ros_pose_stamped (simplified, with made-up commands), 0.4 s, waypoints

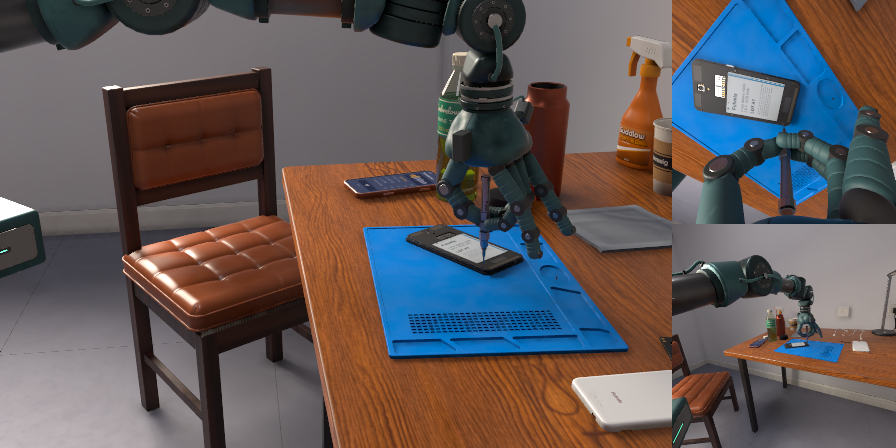R 674 484 66, 5 4 -100, 100 0 5, 0, tips 0 -11 130, 35 89 140, 12 0 127, -12 11 132, -35 78 145. Camera 1051 -299 404, -57 73 -37, 79 61 -1
pose: {position: {x: 0.6740, y: 0.4845, z: 0.0663}, orientation: {x: 0.707, y: 0.707, z: 0.032, w: 0.002}}
gripper: {position: 0.0000}
thumb: {thumb_x: 0.0000, thumb_y: -0.0113, thumb_z: 0.1297}
index: {index_x: 0.0345, index_y: 0.0887, index_z: 0.1403}
middle: {middle_x: 0.0115, middle_y: -0.0002, middle_z: 0.1268}
ring: {ring_x: -0.0115, ring_y: 0.0113, ring_z: 0.1321}
little: {little_x: -0.0345, little_y: 0.0777, little_z: 0.1450}

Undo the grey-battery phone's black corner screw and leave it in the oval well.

pose: {position: {x: 0.6780, y: 0.4826, z: 0.0663}, orientation: {x: 0.941, y: 0.335, z: 0.038, w: -0.003}}
gripper: {position: 0.0013}
thumb: {thumb_x: 0.0000, thumb_y: 0.0001, thumb_z: 0.1227}
index: {index_x: 0.0345, index_y: 0.0882, index_z: 0.1402}
middle: {middle_x: 0.0115, middle_y: -0.0029, middle_z: 0.1248}
ring: {ring_x: -0.0115, ring_y: -0.0074, ring_z: 0.1187}
little: {little_x: -0.0345, little_y: 0.0771, little_z: 0.1456}
